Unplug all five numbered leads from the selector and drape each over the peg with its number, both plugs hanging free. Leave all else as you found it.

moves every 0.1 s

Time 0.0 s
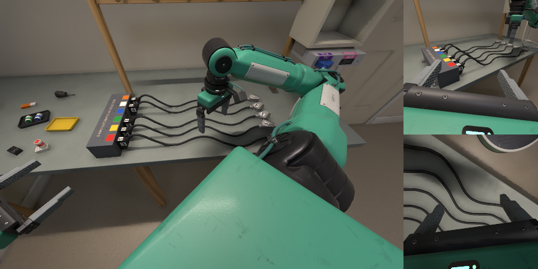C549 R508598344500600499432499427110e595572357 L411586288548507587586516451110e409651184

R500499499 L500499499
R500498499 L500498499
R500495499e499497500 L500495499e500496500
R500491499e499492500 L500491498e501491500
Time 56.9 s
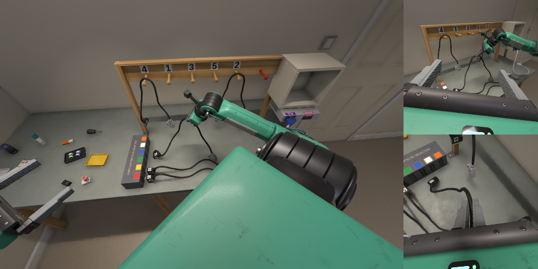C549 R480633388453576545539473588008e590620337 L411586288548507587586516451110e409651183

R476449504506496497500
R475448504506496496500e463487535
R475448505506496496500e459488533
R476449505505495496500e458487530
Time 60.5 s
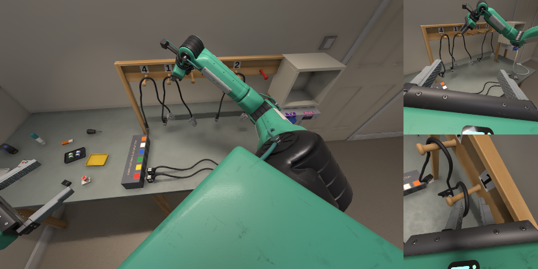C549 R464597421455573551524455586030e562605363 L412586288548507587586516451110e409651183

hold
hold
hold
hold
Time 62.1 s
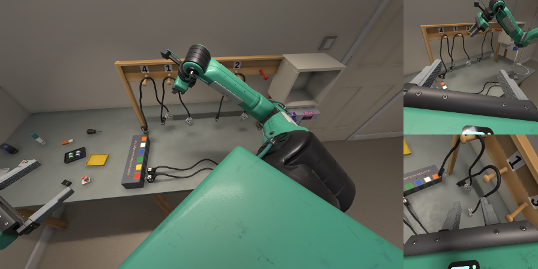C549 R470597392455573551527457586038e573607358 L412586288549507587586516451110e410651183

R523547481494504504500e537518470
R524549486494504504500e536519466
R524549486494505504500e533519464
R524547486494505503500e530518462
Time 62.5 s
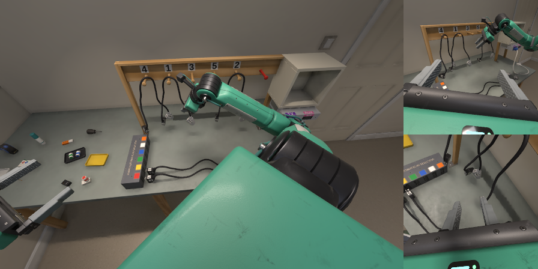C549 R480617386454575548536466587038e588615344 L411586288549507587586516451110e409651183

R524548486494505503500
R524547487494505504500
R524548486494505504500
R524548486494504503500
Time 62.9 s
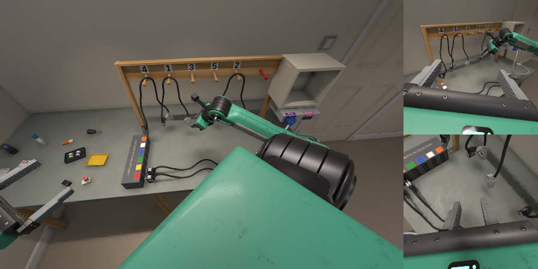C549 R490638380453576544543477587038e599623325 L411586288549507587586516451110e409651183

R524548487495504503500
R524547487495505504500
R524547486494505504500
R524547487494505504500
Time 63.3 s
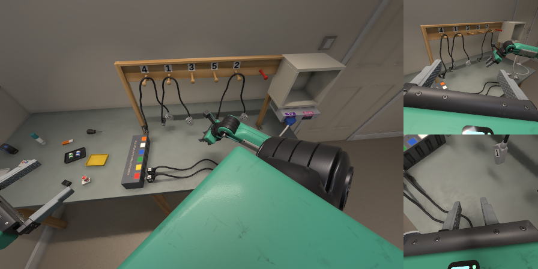C549 R500658375451577541550487585038e606627306 L411586288548507587586516451110e409651184

R524548487494505504500
R523547487495505504500
R522543488495505503500
R518534490496504502500
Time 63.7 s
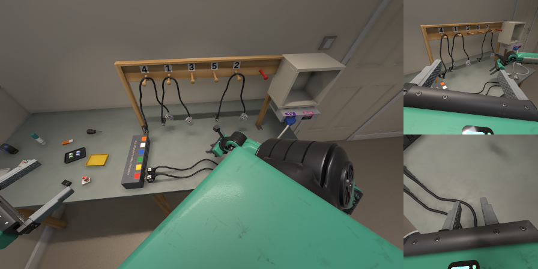C549 R510678370450578538557496582038e609629291 L411586288548507587586516451110e409651184

R513523493497502502500e504498490
R506512495e503497497
Re501499500
R500499499
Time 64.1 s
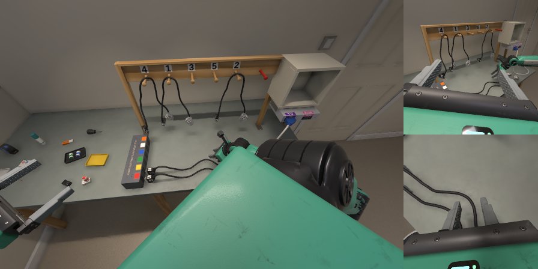C549 R513684368449578537558500581038e610628288 L411586288548507587586516451110e409651184

hold
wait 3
R500499500
hold
hold
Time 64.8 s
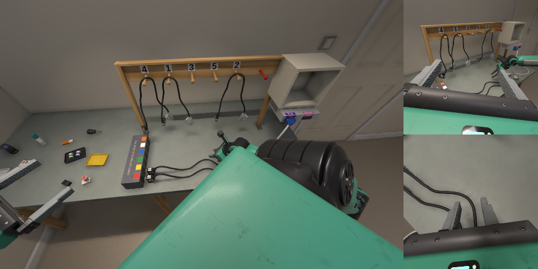C549 R513684369449578537558500581038e610628289 L411586288548507587586516451110e409651184

hold
R499505500
R496513501
R493524502
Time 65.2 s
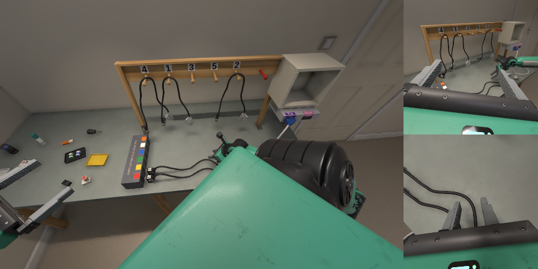C549 R512688369449578537558500581038e609629289 L411586288548507587586516451110e409651184

R492530502
R492530502
R495527501
R498521500
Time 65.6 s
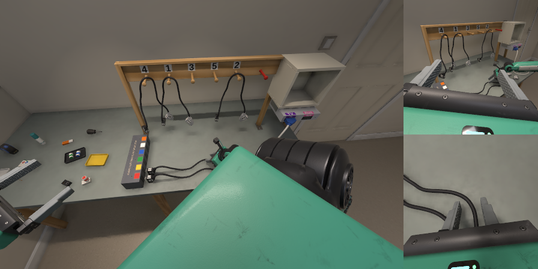C549 R509701370449578537558500581038e603635289 L411586288548507587586516451110e409651184

R499515499
R500508499
R500502499
R500502500500501500462
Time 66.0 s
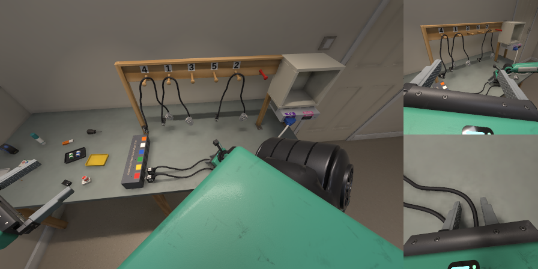C549 R509703371449578537558500582038e602636290 L411586288548507587586516451110e409651184

hold
R500502500500500499500
hold
hold
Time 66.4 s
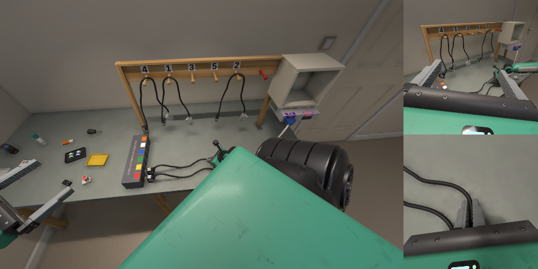C549 R508703370449578536558501582008e602636290 L411586289548507587586516451110e409651184

hold
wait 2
R501492502
R501480501
R501462500502500499500e511490503
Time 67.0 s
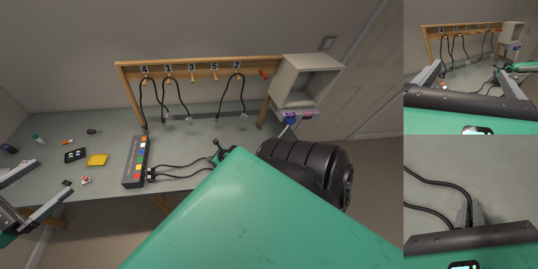C549 R509700370449578536558500581008e603635289 L411586288548507587586516451110e409651184

R502449501503498499500e515485507
R503443506505497497500e515483513
R503443511506496496500
R503443514507495496500
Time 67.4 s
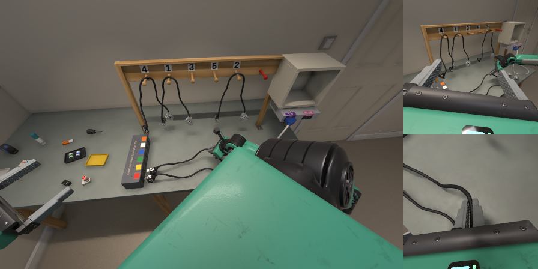C549 R510678373451578539555492583008e609628294 L411586288548507587586516451110e409651184

R504444515507495496500
R504444516507495495500
R504444516508495495500
R504444515508495495500e509474527
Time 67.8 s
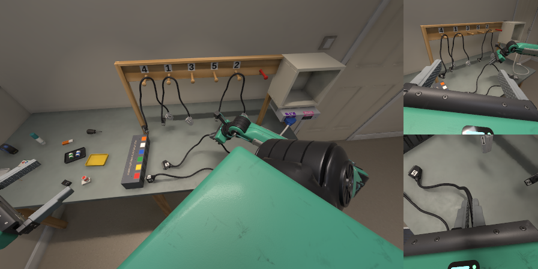C549 R511655380453577544547480586008e614619304 L411586288548507587586516451110e409651184

R504444515508495495500e508473527
R504443515508495495500e506475526
R504443515508495495500e503477525
R504444515507495495500e502477525
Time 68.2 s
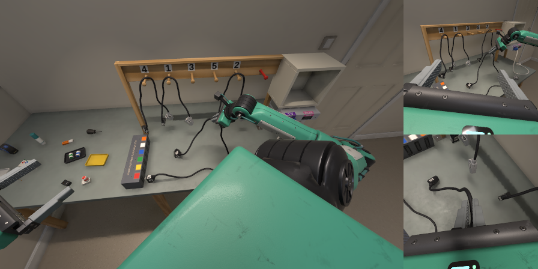C549 R513632387455575549539467586008e617608314 L411586288548507587586516451110e409651184

R504444515507495495500e500477525
R504443516508495495500e499478524
R504443516508495495500e497479524
R504444515508495495500e496479523
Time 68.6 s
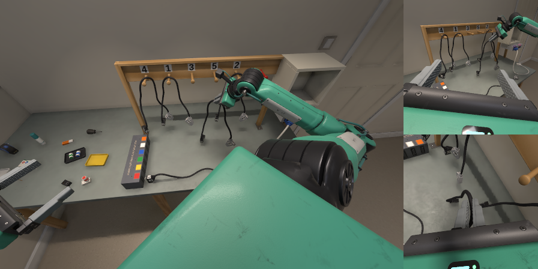C549 R515609394457573553530456585008e616599324 L411586288548507587586516451110e409651183

R504447513508496496500e495481521
R503457510506497497500e495483518
R502470507504498498500
R501484503
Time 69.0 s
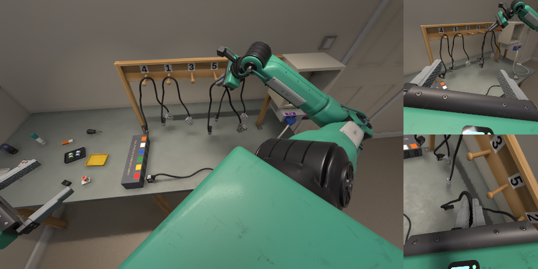C549 R516591399458571557523448582008e615593331 L411586288548507587586516451110e409651183

R500494500501499499500
hold
hold
hold
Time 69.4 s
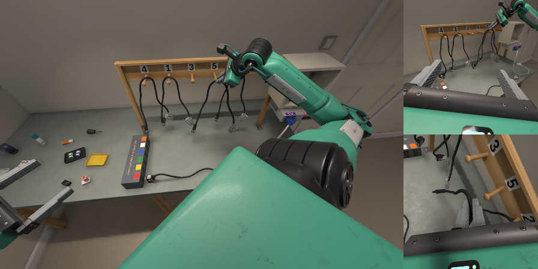C549 R516590400458571557522447582008e614592332 L411586288548507587586516451110e409651183

hold
hold
R501499498
hold
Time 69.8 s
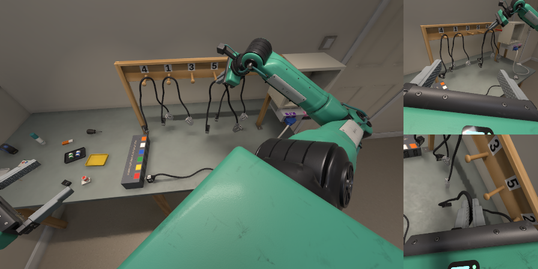C549 R517590400458571557522447582008e614592332 L411586288548507587586516451110e409651183

hold
hold
hold
hold
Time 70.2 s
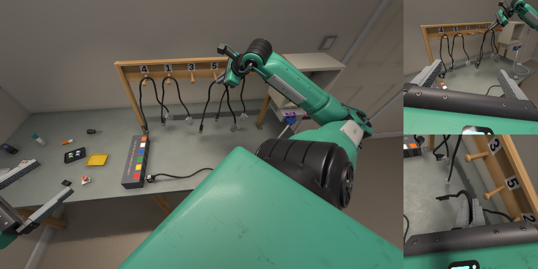C549 R517590400458571557522447582008e614592332 L411586288548507587586516451110e409651183

hold
R499499505
R499499515
R497500529
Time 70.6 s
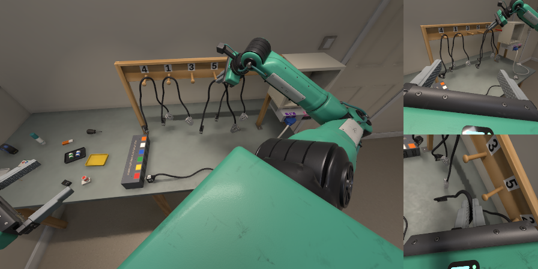C549 R516590403458571557522447582008e614591333 L411586288548507587586516451110e409651184

R497501539
R497502544
R499503542
R506506531
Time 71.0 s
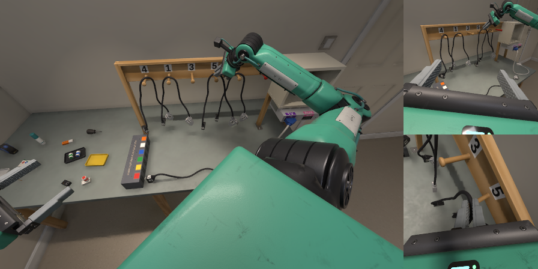C549 R515592420458571556522448582008e611583340 L411586288548507587586516451110e409651183

R513508520
R516509510
R515508504501500500522e504506493
R509505500
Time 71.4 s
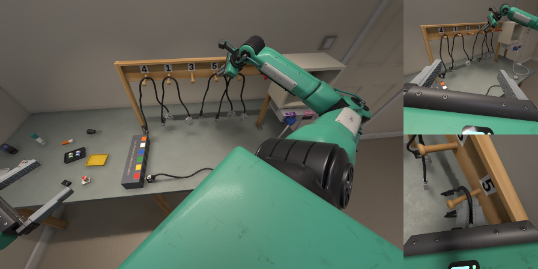C549 R521596427457570557522447582016e612585338 L411586288548507587586516451110e409651183

hold
hold
hold
hold
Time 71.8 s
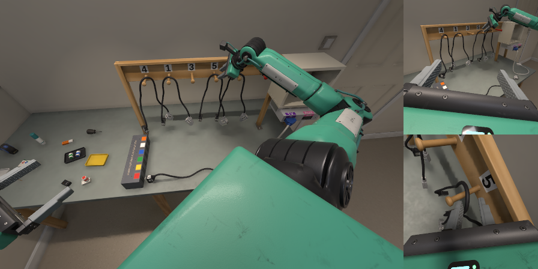C549 R521597427458570557522447582030e612585338 L411586288548507587586516451110e409651183

hold
hold
hold
R500498499
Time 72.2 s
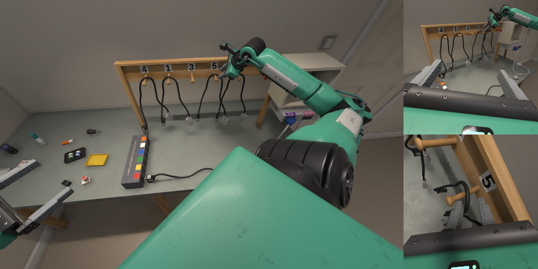C549 R521597427458570557522447582030e612585338 L411586288548507587586516451110e409651183

hold
hold
hold
hold
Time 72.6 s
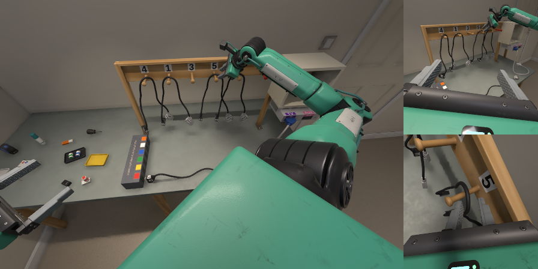C549 R521597427458570557522447582030e612585338 L411586288548507587586516451110e409651183

R503491494
R506484488500500500508
R507481474
R507484460
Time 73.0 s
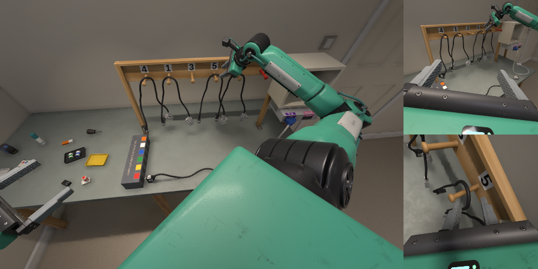C549 R523592422458570557522447582038e613588336 L411586288548507587586516451110e409651183

R505493450500501501500
R502503447499501501500
R499517450497502501500e508521474
R497529456496502502500e508520472
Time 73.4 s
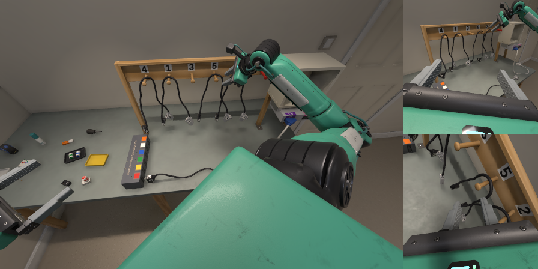C549 R524593402458570557524448582038e616598326 L411586288548507587586516451110e409651184

R496540463494503503500
R495545470493504504500
R495548473492505505500
R495549474492505505500
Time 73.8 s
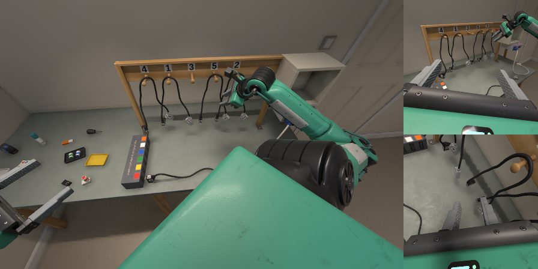C549 R522611389457573553532457585038e617607314 L411586288548507587586516451110e409651184

R495549474493505505500e501518470
R495548474493505504500
R495548474493504504500
R495548475493504505500
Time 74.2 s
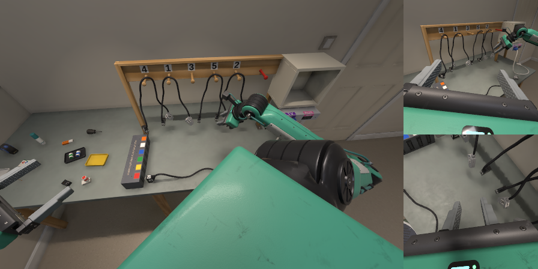C549 R520632379456576548540469586038e617616301 L411586288548507587586516451110e409651184

R495548475493505505500
R495547475492505504500
R495547475492505504500
R495548475493505505500
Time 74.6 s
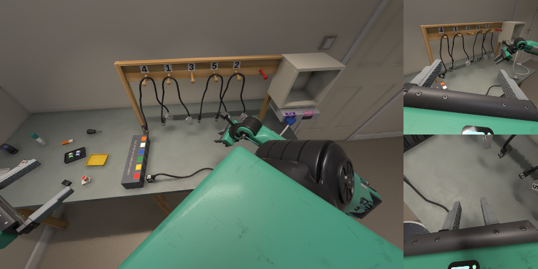C549 R518653369454578543548481585038e614624287 L411586288548507587586516451110e409651184

R496548475493505505500
R496547475493504504500e490512470
R496547476493504504500e490510473
R496545477493505504500e489510474
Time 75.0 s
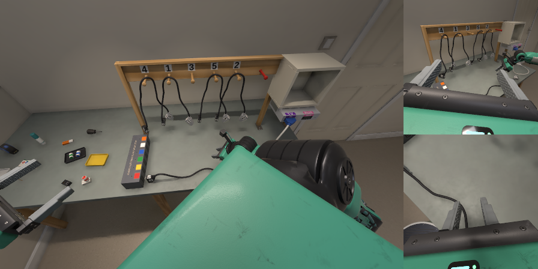C549 R516673359452579539555493583038e609630274 L411586288548507587586516451110e409651184

R496535481495504503500
R497523487497502502500
R499511493498501501500
hold
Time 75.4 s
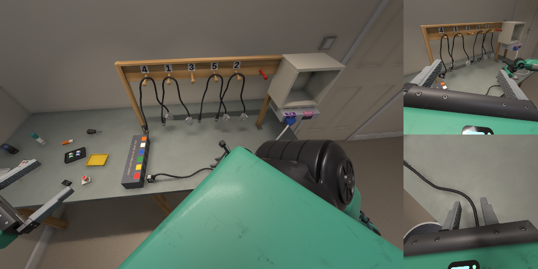C549 R514684353450579536558499581038e606633268 L411586289548507587586516451110e409651184

hold
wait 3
R501499500
hold
hold
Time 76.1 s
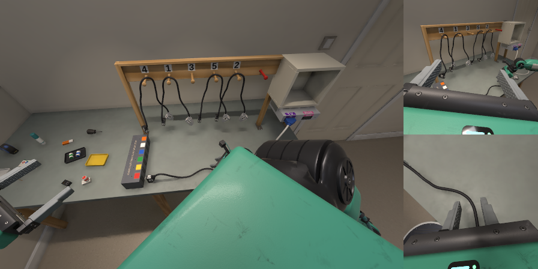C549 R514684354451579536558500581038e606633268 L411586288548507587586516451110e409651184

hold
R499506500
R497513501
R494523502
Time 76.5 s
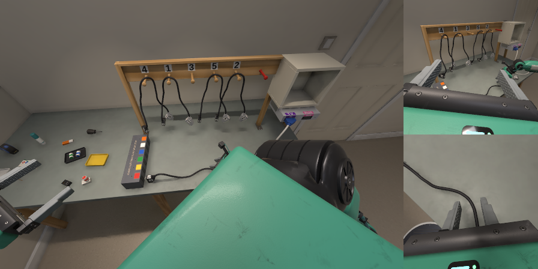C549 R514688354451579536559500581038e605634268 L411586288548507587586516451110e409651184

R493530503
R494531502
R496526501
R498520500
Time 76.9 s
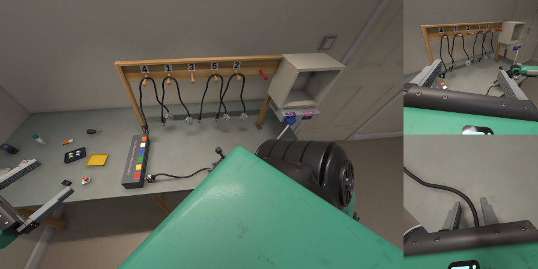C549 R511701355450579536558500581038e600638269 L411586288548507587586516451110e409651184

R499515500
R500508500
hold
R501501499500500500500
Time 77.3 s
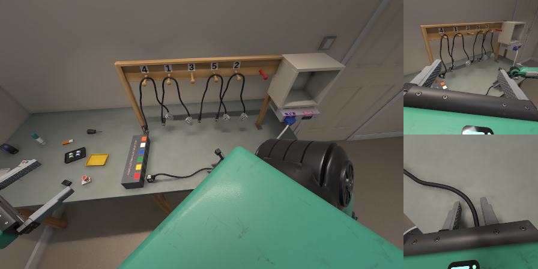C549 R511703355450579536558500581038e599639269 L411586289548507587586516451110e409651184

R501501499500500500462
hold
hold
hold
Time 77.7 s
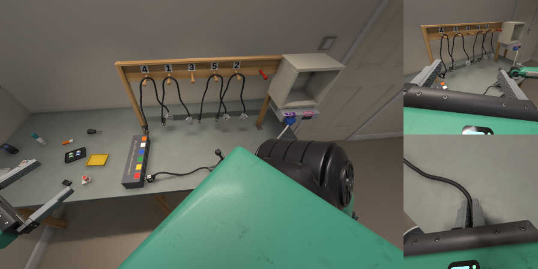C549 R511703355450579536558500581008e599639269 L411586289548507587586516451110e409651184

R501501501
hold
hold
R501492500
R501481500
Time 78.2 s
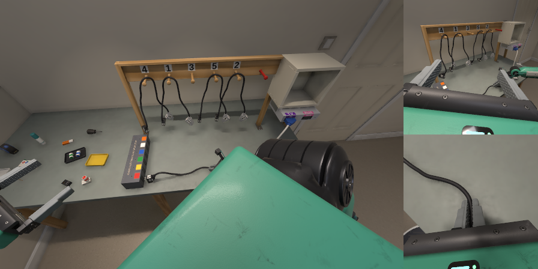C549 R511701355450579536558500581008e599639269 L411586289548507587586516451110e409651184

R499465501501500499500
R497454503503499499500
R494448508504497498500
R492448513505496497500
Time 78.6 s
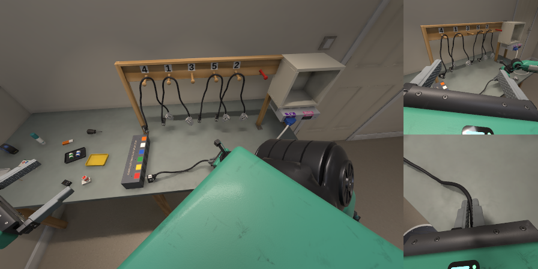C549 R509683358451579538556495583008e602637271 L411586288548507587586516451110e409651184

R490448518506496496500
R489449520506496496500e501498538
R489449521507495496500
R489449521507495496500
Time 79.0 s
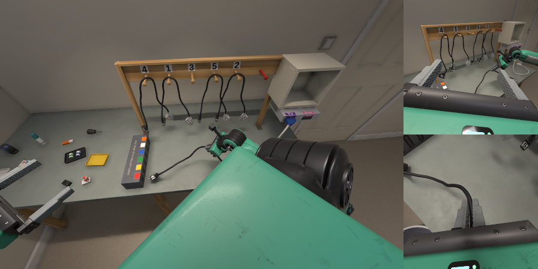C549 R505662366453578542550484585008e603636285 L411586288548507587586516451110e409651184

R489450520506496496500
R489449520506496496500
R489450520507495496500
R489449520507495496500
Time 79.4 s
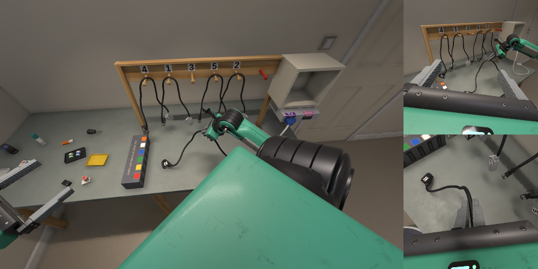C549 R500641375455577546543473586008e600633305 L411586288548507587586516451110e409651184

R489449520507496495500
R489449520507496495500
R489449520507495496500
R489449520506495496500
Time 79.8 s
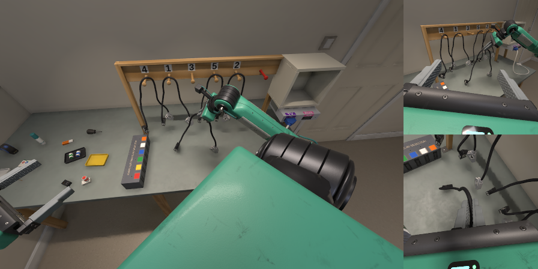C549 R496620384457575550535462586008e597624326 L411586288548507587586516451110e409651183

R489448519506495496500
R489449519507495496500
R490449519507496496500e487465540
R490452518506496496500e487466535
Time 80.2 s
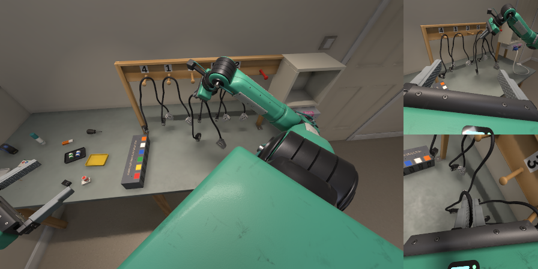C549 R491600393459573554527453584008e592609345 L411586288548507587586516451110e409651183

R492461514505497497500
R495473509504497499500
R498487503
R500494500501500500500
